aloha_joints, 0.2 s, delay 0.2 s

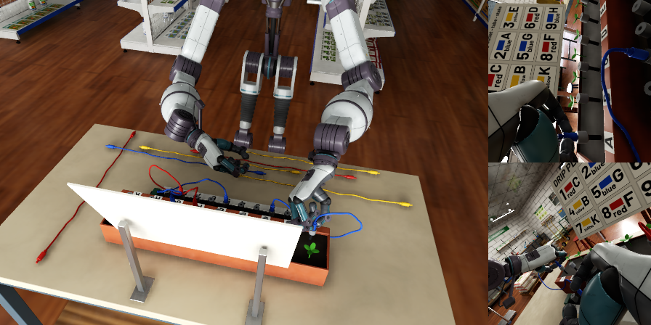R joints 47 14 -26 70 88 -51 15, 811 57 163, -21 93 -31, 98 22 0, 12, tips 24 35 133, 26 81 135, 9 54 92. L joints 60 24 -37 62 30 -40 -38, 992 274 129, 55 40 -73, -67 73 -10, 1, tips 23 -40 132, 28 -67 135, 9 -56 79. Torso joints 553. Base. Camera 1590 176 861, -74 -13 -66, -20 98 4
[1.053, 0.423, -0.642, 1.090, 0.526, -0.698, -0.663, 0.00, 0.023, -0.040, 0.132, 0.028, -0.067, 0.135, 0.009, -0.056, 0.079, 0.828, 0.240, -0.461, 1.225, 1.541, -0.883, 0.256, 0.10, 0.024, 0.035, 0.133, 0.026, 0.081, 0.135, 0.009, 0.054, 0.092, 0.553, 0.000, 0.000, 0.000]

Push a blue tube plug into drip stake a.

[1.054, 0.424, -0.642, 1.091, 0.522, -0.699, -0.662, 0.00, 0.026, -0.055, 0.126, 0.031, -0.053, 0.127, 0.009, -0.056, 0.079, 0.834, 0.240, -0.461, 1.226, 1.540, -0.884, 0.259, 0.11, 0.024, 0.035, 0.133, 0.026, 0.081, 0.135, 0.009, 0.055, 0.092, 0.552, 0.000, 0.000, 0.000]
